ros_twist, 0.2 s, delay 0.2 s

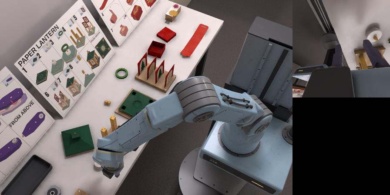R 447 -325 913, 0 1 -100, -5 -100 -1, 50. Camera 749 -24 1989, -49 -29 -82, -51 86 0

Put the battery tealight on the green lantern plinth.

twist: {linear: {x: 0.000, y: -0.127, z: -0.048}, angular: {x: 0.03, y: 0.02, z: -1.00}}
gripper: {position: 0.050}
